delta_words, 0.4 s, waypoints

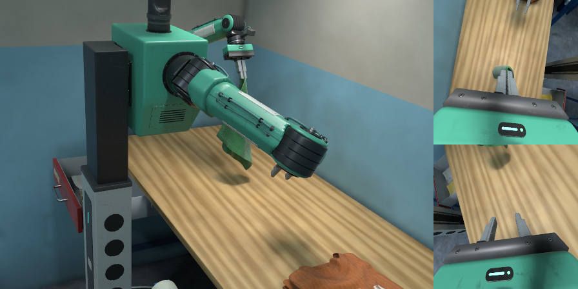R 257 689 1486, -30 77 56, 95 22 20, 42. L 128 456 1851, 23 87 -44, -89 0 -46, 3. Base. Camera 1696, 2 37 93, 100 -6 0

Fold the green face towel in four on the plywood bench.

R right 0 L right 1 near 3 tipaway 0 close 2 B500500500
